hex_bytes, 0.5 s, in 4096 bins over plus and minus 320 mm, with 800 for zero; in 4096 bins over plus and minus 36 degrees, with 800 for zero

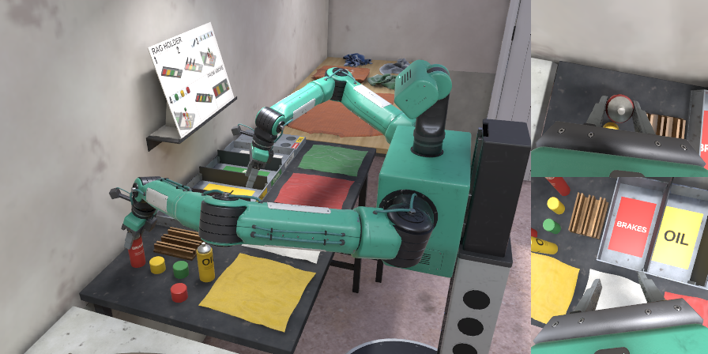R -75 738 1376, -35 94 -3, -6 1 100, 67. L -423 833 1185, -40 91 15, 36 0 93, 44. Base. Camera 922, -1 47 88, 100 3 0

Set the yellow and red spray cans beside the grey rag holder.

800800800800800800633835801792800800800A20800800800
